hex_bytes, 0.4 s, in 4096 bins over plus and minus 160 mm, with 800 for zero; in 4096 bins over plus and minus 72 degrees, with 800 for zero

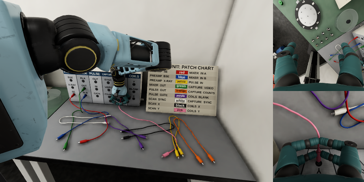R -88 479 696, 0 100 0, -100 0 9, 0, tips 19 -5 108, 19 6 108, -19 11 107, -19 -11 107. L -661 158 548, 0 100 0, 69 0 73, 112, tips 19 66 131, 19 -66 131, -19 -66 131, -19 66 131. Base. Camera 520, 1 48 88, 100 -3 0

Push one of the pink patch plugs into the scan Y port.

7DD8047FF800800800FFF800800800800800800800800800800800800800800800800800800000800800800800800800800800800800800800800800800
